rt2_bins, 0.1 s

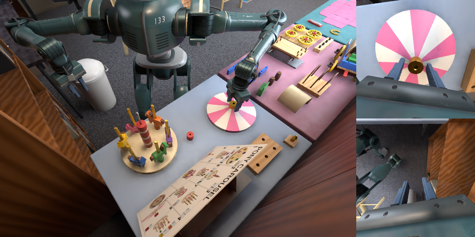R 317 -279 181, -1 1 -100, 84 -54 -1, 35. L 258 395 64, 1 0 -100, 91 42 0, 56. Base. Camera 813 203 750, -55 -7 -83, -8 100 -3

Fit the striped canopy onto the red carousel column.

0 128 128 128 128 128 128 175 128 128 128 128 128 128 218 128 128 128
